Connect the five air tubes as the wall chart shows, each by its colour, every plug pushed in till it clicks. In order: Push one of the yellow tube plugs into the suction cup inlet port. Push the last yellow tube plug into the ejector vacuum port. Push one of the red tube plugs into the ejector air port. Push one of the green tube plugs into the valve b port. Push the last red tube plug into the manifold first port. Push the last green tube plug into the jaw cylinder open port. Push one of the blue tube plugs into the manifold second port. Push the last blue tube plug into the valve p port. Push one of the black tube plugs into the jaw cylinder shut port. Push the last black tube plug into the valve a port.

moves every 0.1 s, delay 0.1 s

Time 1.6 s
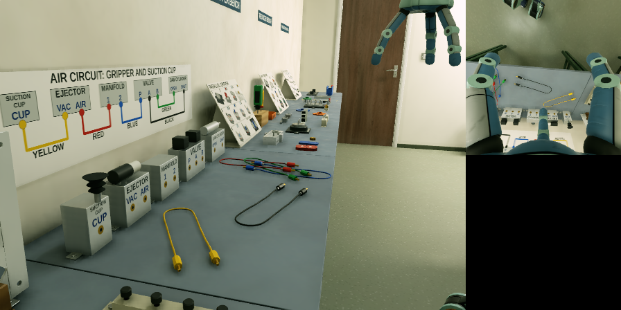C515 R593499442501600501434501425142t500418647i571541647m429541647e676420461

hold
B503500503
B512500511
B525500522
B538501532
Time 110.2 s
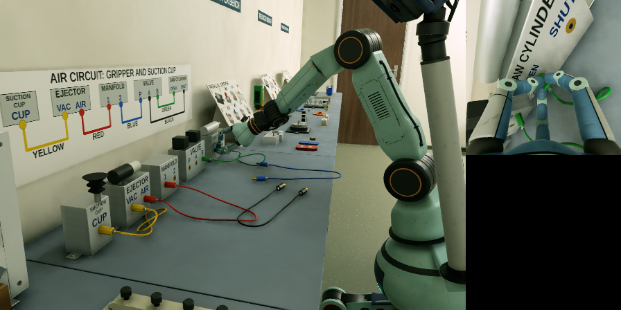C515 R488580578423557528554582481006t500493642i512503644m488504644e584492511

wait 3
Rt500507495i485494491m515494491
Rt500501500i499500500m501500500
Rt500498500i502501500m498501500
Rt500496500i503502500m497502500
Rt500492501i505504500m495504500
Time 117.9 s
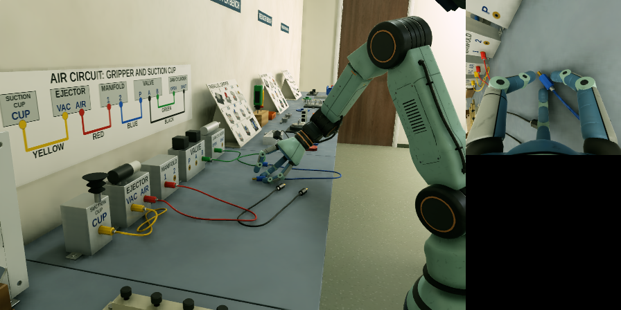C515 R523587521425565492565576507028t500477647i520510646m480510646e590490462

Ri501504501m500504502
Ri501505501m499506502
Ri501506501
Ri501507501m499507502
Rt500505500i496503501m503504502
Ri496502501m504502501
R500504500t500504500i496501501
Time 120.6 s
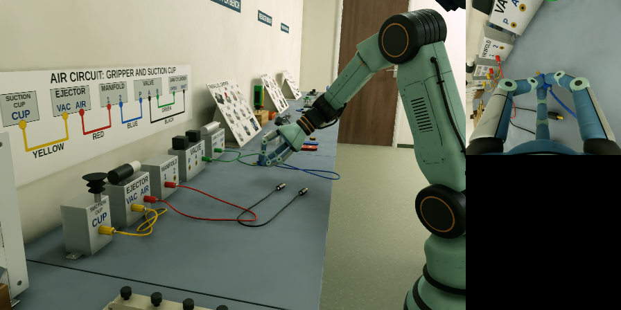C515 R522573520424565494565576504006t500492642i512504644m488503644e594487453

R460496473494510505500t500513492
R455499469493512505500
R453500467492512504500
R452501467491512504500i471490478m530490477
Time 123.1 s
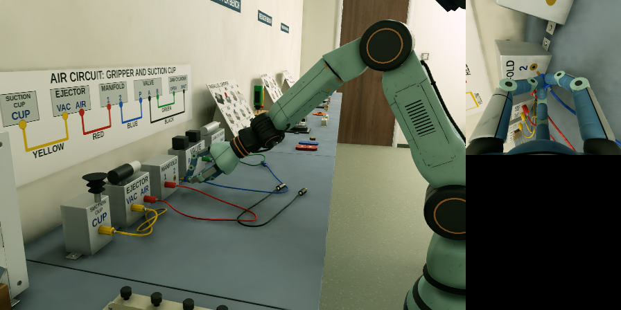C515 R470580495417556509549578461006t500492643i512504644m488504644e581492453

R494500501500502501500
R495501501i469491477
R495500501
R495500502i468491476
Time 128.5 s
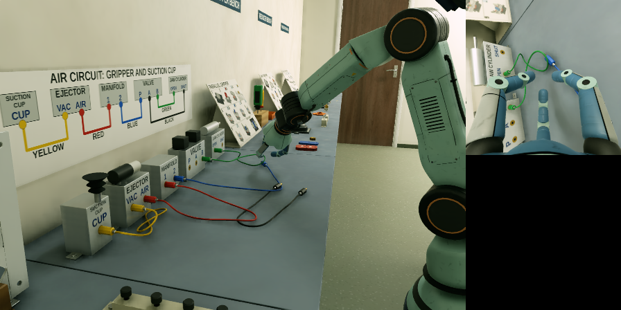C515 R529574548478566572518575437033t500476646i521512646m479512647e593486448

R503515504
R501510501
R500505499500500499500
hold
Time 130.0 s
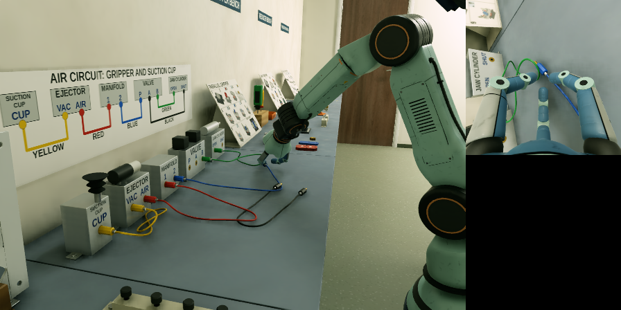C515 R530583553481568571517574435024t500479645i517510645m484509645e588489454

R499516506497499499500t500506498i493496497m507496497
R499511503t500499501i501500501m498501502
R500506501499500500500t500504499i495497498m504498499
Rt500508497i491496496m508496496
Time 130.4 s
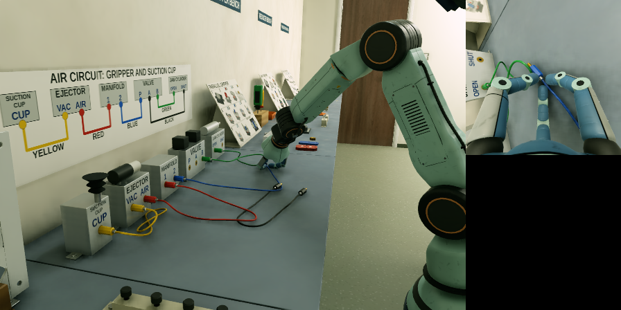C515 R529588555481570568519571432013t500482645i512505643m488505643e585491459

R500504499t500509496i490496496m509496496
Rt500508496i491497496m509497496
R501503499t500504499i498500500m502500500
R501504498t500501500i502503502m498503502
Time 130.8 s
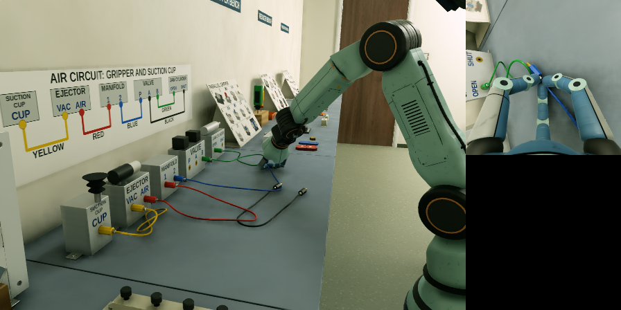C515 R529589555481570568518571432004t500485644i507503641m492503641e585492459

hold
R500504499t500502500i501502501m500502501
R500505499i500502501
hold
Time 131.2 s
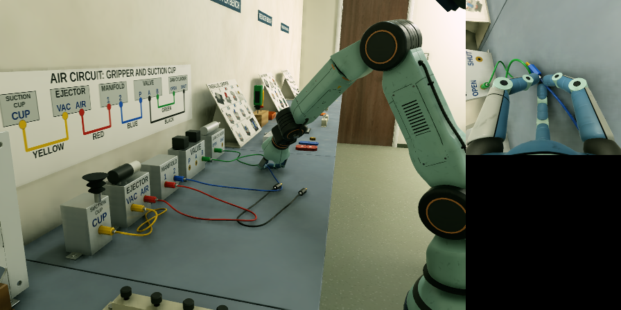C515 R529589555481570569518571432007t500484645i509502642m491503642e585491458

R500504499t500504499
R501504498
R502503495i499502501
R503503489m501502501
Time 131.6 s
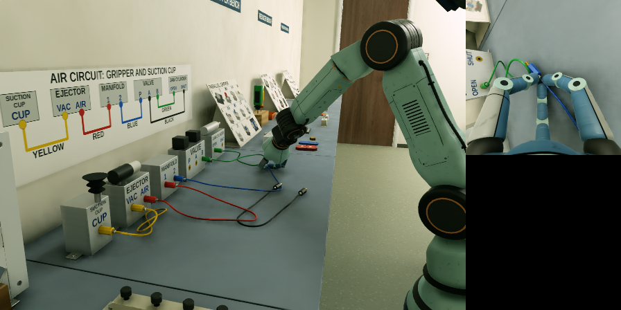C515 R530589554481570569518571432008t500483646i509502643m491502643e585491458

R504503483
R505502480t500503499i498502500m502502500
R506502482t500503499i497502500m503502500
R504502487t500504499i496501499m504501499
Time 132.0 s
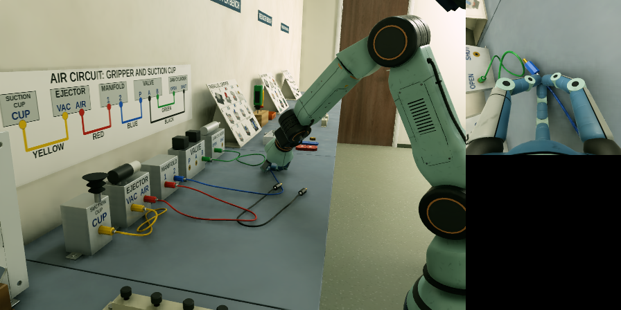C515 R531589547481570568519571432002t500488644i508501643m492501642e587489455

R502502492t500504499i495500499m505500499
R501501497t500505498i494500498m506500498
Ri493500497m507500497
R500500501t500503499i496501499m504501499
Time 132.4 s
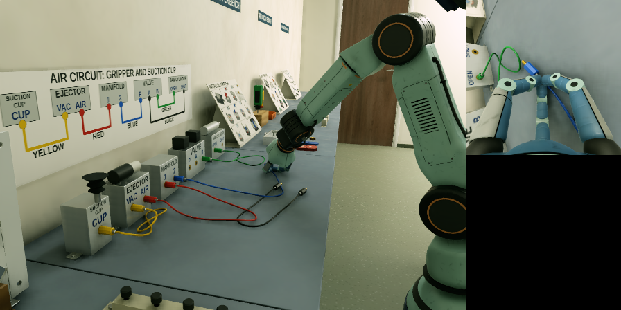C515 R532589544481571568519571432000t500490644i507501643m493501643e589488453

Rt500497501i504505502m496505502
R500500501t500493502i508508503m492507503
R500499501t500491502i511509504m489509504
R500500502t500492501i512510504m488510504
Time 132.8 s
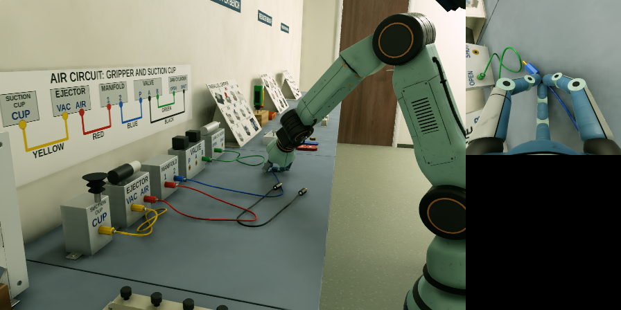C515 R532588545481571568519571432008t500485646i510503644m490504644e589488453

R500501502t500494500i513511503m487511503
Rt500496500i513511503m488511503
R500502501i512511503m488511503
Ri511511504m490511504
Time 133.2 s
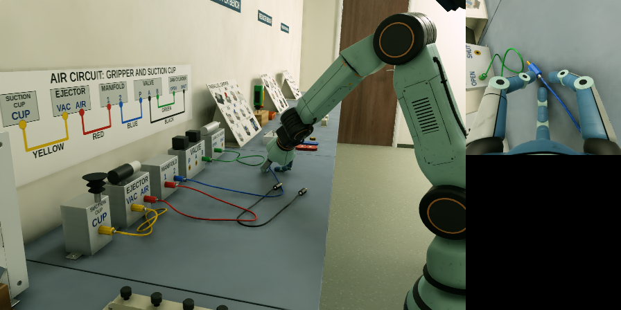C515 R532587545481571568519571432027t500477646i519508645m481509645e589488452

Ri510511503
Ri509511504m492511504
Ri508512504
R499504501i508512504m492511504
R499504504501500500500m492512504
R498503507502501500500i507512504
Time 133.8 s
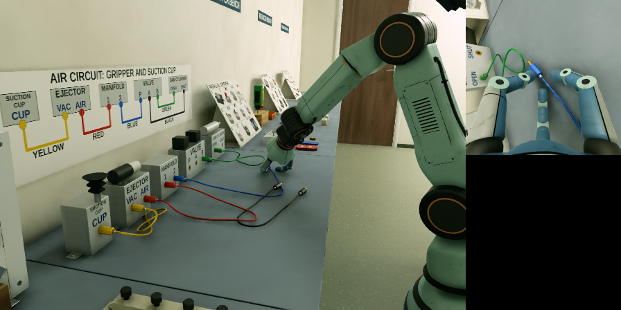C515 R532587545481571568518571432030t500477646i521510645m480510646e589488452

R496504513503502501500
R495505518504502501500
R496506516503501501500m494509503
R497506512502501500500i505509503m495508503
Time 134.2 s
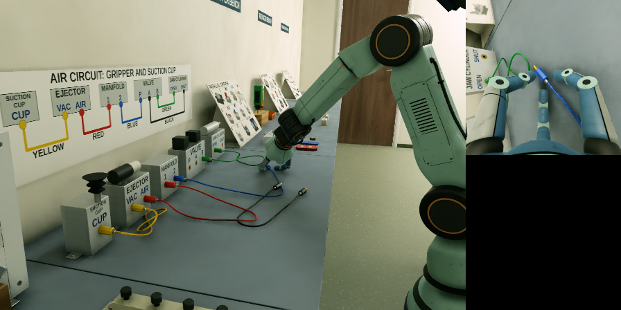C515 R531586549482567572516574435034t500477646i522513647m478513647e587489454

R498506507m496508503
Ri504508503
Ri503508503m497508503
R499507503
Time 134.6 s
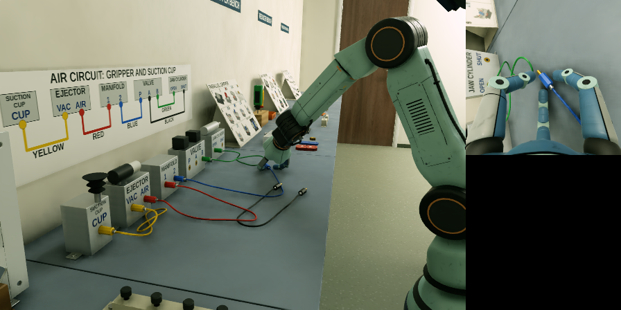C515 R530586552482566573516575436034t500477646i522513647m478513647e586490456

R499507503500500500500i502508503m498507503
hold
Rm498508502
Rt500505500i495502501m505502501
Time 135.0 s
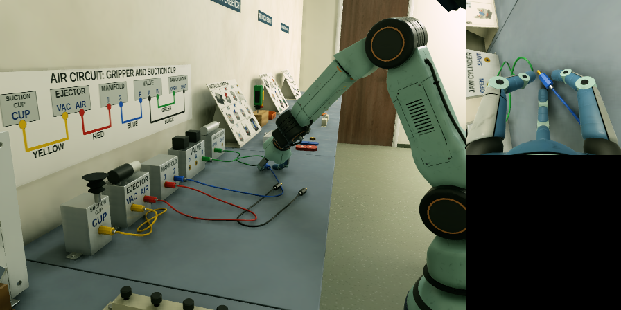C515 R530586552482565573516576436032t500477646i522511648m478511648e586490456

Ri494499499m506499499
Rt500505500i495499499m506498499
Rt500504498i493498497m507498497
Rt500507497i489496495m511496495
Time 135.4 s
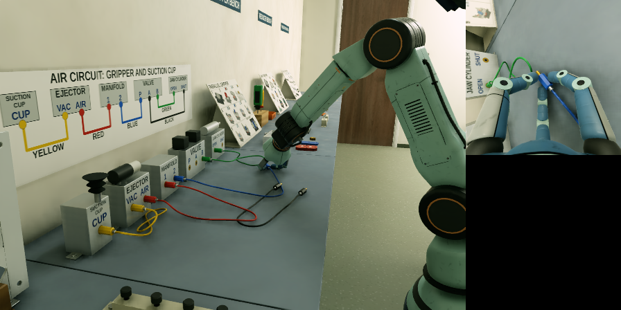C515 R530587552482566573516575436019t500482646i516507646m484507646e586491456

Rt500500501i500502501m500503501
Ri502504502m498504502
Ri502505502m498505502
Rt500501499i498502500m502501500
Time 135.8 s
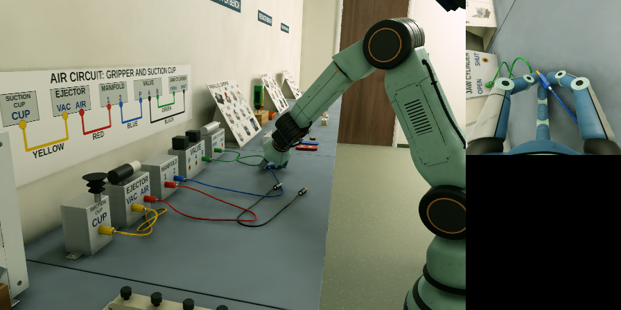C515 R530588553482566573516575436016t500483647i515506646m486506646e585491457

Rt500508496i490496495m510496495
Rt500515492i481491489m519491489
Rt500518490i476488484m524488483
Rt500512493i477490485m523490485
Rt500510494
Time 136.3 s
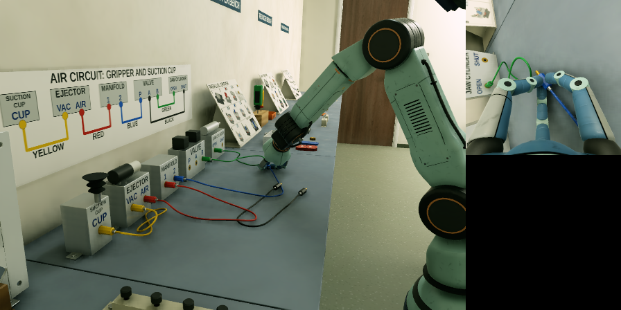C515 R530588553482566573516575436007t500491643i513504645m488504645e585491457

Rt500514492i473489481m527489481
R500501499t500515491i472489480m528488480
Rm528488479
hold
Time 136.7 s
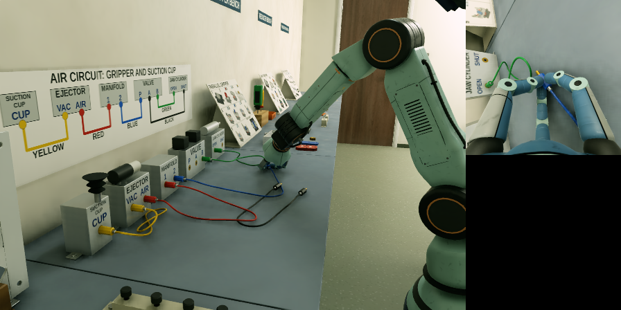C515 R530588552482566573516576436006t500492643i512503644m488503644e585491457

Ri472489479m528489479
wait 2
R500500500500500500500i471489478m529489478
R500497499
R501490497501501500500
R501482494503501499500
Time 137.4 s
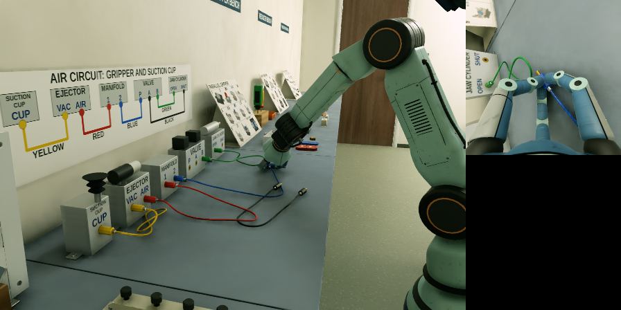C515 R530587552482565573516576436006t500493642i512504644m488504644e586490456

R501473491504501499500
R502465489504502499500i470489478m530489477
R502458488505503499500
R502456487504503500500
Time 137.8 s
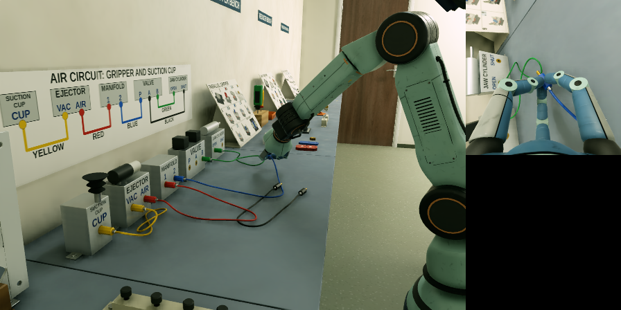C515 R531576549484562577515579440006t500493642i512504644m488504644e591487450

R502456486503503500500
R502455486502503500500
R502455487501503501500
R502456487500503501500t500513492i469490477m531489477
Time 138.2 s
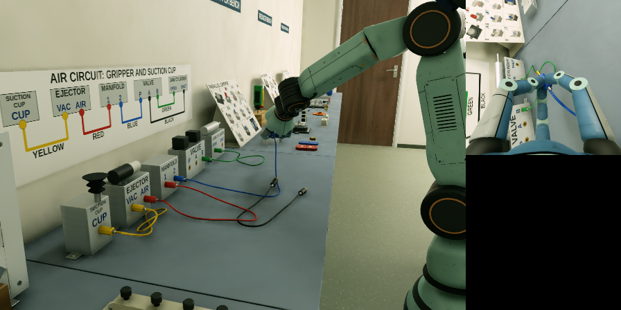C515 R532556543488557581513582444006t500493642i512504644m488504644e600484442

R502458488499503501500
R501461489499502501500
R501470491499501501500
R501479494498501501500
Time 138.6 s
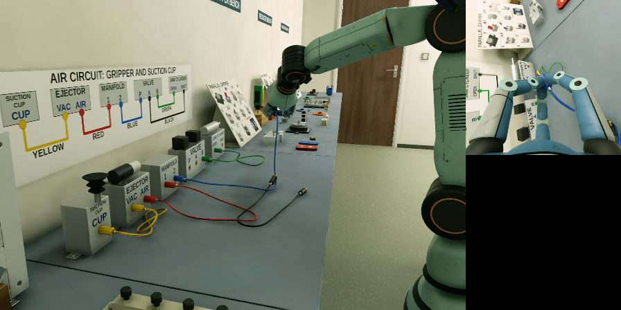C515 R532537537490558581509582443006t500493642i512504644m488504644e608482437

R500487497499501501500
R500494499
Rt500512493m532490476
hold
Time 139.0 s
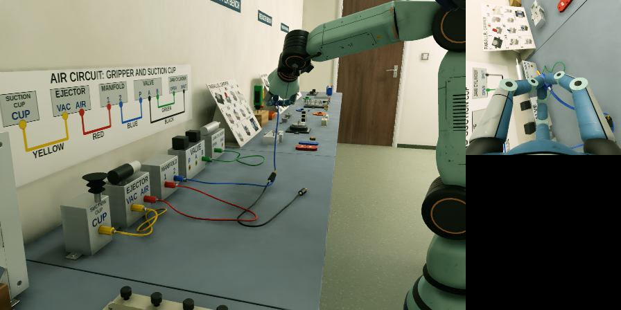C515 R533531536490559580507581442006t500493642i512504644m488504644e609482436

R500500500
Rt500511493i468489476
hold
hold
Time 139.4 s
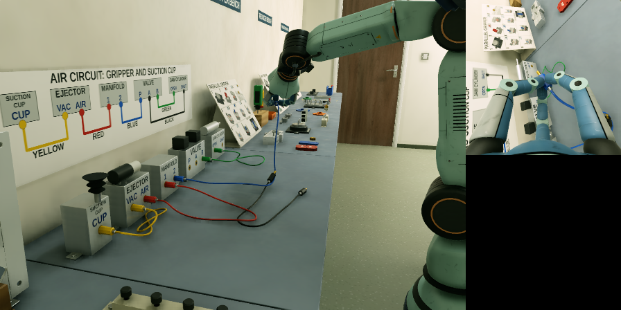C515 R533531536490559580507581442006t500493642i512504644m488504644e610482436

hold
Rm533489475
Rt500510494
hold
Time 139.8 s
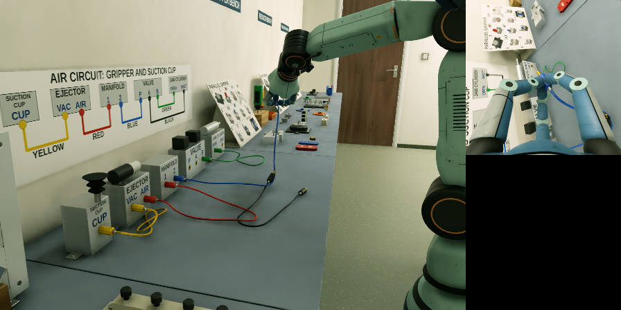C515 R533531536490559580507581442006t500493642i512504644m488504644e610482436

Ri467490475m533490475
hold
Ri468490476
Rm532490476
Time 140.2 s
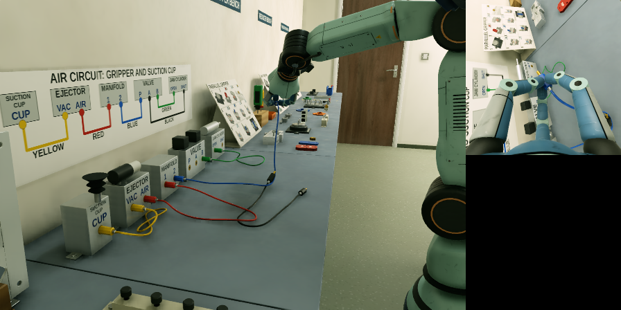C515 R533531536490559580507581442006t500493642i512504644m488504644e610482436

hold
Ri467490475m533490475
Rt500509495
Ri468490476
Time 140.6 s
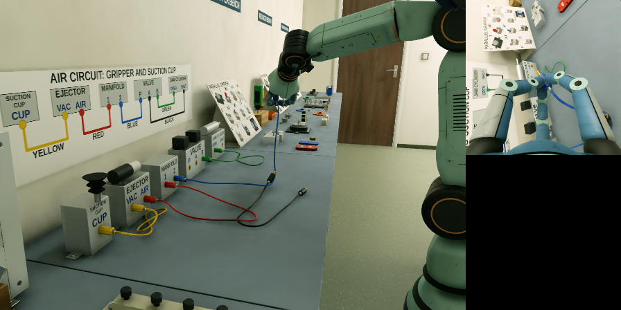C515 R533531536490559580507581442006t500493642i512504644m488504645e610482436

hold
hold
Ri467490475
Rt500509495
